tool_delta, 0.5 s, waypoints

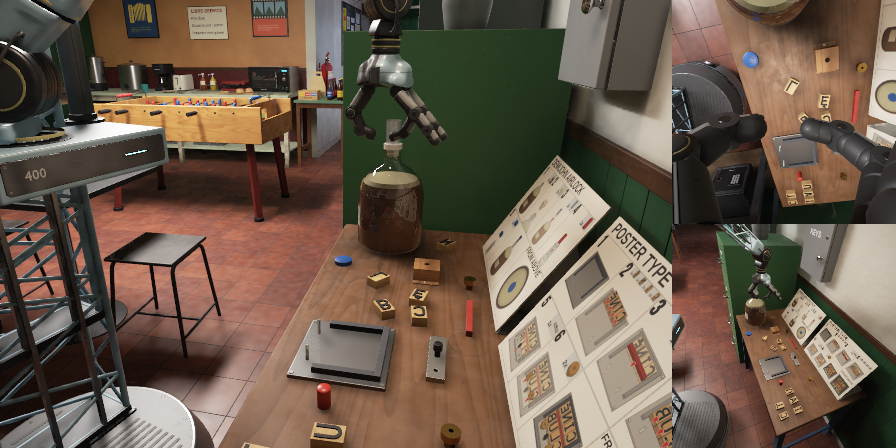R 102 179 1020, 0 100 0, 90 1 -44, 31, tips 0 -28 158, 30 125 157, 0 26 160, -30 125 157. Camera 505, 0 35 94, 100 0 0

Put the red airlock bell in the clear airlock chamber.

R322536563500500506501t500500500i500500500m500500500r500500500
